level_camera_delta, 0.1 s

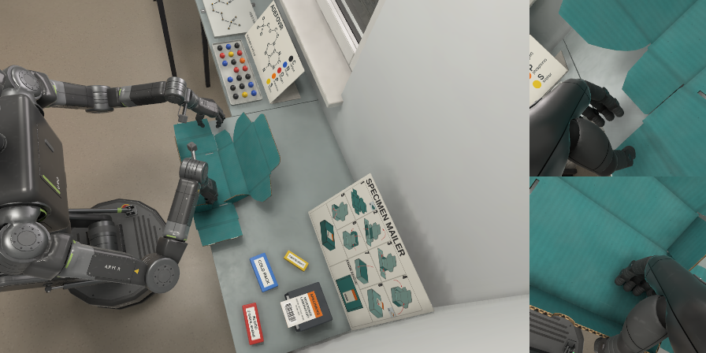R -130 1161 461, -50 86 -9, 84 51 17, 73, tips 15 3 124, 21 91 125, 4 91 125, -12 91 122, -27 93 108. L -101 1166 759, 1 100 -1, -99 1 -12, 43, tips 15 -20 124, 21 -77 125, 4 -80 125, -12 -78 122, -28 -79 109. Base. Camera 1200, 9 90 42, 99 -10 0

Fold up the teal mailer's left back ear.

R498510499498499504485t501513501i502502500m500499500r500500500l500499500 L530510479500492506497t500501500i500501500m500503500r500501500l500501500 B500500500
